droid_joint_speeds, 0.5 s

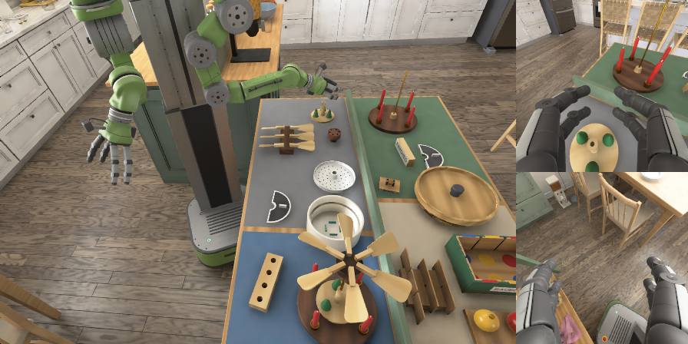R joints -8 -65 94 95 96 132 -86, 390 -300 276, 31 -53 -79, -87 -50 0, 126, tips 18 -74 147, 18 74 147, -18 74 147, -18 -74 147. L joints 88 -54 51 100 5 -42 108, 80 614 138, -3 87 -49, 100 3 0, 34, tips 18 25 147, 18 -25 147, -18 -25 147, -18 25 147. Torso joints 805. Base. Camera 1105 -25 839, -68 16 -71, 31 95 -8

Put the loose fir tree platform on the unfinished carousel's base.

[0.00, 0.00, 0.00, 0.00, 0.00, 0.00, 0.00, 0.00, 0.000, 0.000, 0.000, 0.000, 0.000, 0.000, 0.000, 0.000, 0.000, 0.000, 0.000, 0.000, 0.04, -0.21, -0.06, 0.17, -0.05, 0.10, 0.00, 0.73, 0.000, 0.000, 0.000, 0.000, 0.000, 0.000, 0.000, 0.000, 0.000, 0.000, 0.000, 0.000, 0.000, 0.000, 0.000, 0.000]
